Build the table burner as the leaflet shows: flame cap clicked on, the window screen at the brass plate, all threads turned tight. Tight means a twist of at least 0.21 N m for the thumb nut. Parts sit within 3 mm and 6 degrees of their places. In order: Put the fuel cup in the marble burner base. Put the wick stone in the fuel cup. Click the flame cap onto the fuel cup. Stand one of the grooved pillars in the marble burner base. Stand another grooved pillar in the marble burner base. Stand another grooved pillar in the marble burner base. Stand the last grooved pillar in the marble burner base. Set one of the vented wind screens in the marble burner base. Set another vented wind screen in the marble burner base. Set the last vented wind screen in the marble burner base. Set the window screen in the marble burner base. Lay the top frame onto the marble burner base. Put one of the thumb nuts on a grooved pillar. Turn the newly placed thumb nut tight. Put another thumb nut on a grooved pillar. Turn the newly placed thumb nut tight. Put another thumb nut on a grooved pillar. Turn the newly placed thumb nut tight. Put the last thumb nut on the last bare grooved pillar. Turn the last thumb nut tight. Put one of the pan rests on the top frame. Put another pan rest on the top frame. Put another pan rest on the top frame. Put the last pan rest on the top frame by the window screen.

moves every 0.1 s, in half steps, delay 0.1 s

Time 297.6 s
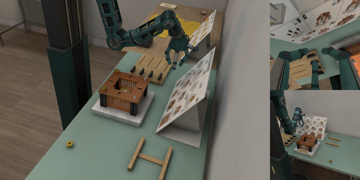C538 R559647492500600500403500474041t500471652i525514653m475515652e488622503

hold
hold
hold
hold
R515508526500492500500
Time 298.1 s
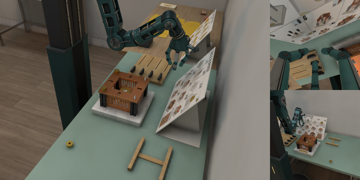C538 R560647492500600500403500474041t500471652i525514653m475515652e488622503

R534518552500482500500
R547526576500472500500
R552532594500464500500
R553540601500460500500
R554546599501458498500
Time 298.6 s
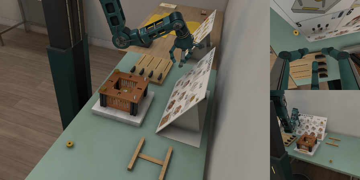C538 R570654510500600499412499452041t500471652i525514653m475515652e493621506

R560556589501460498500
R567564574503466499500
R573570538503482499500
R574570501501498498500
R551554471502514497500
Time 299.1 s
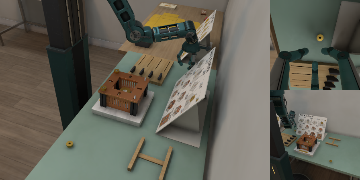C538 R585668528499600499428499431041t500471652i525514653m475515652e507615511

R524534454502524497500
R505526461499520497500
R499524483
R499516494
hold
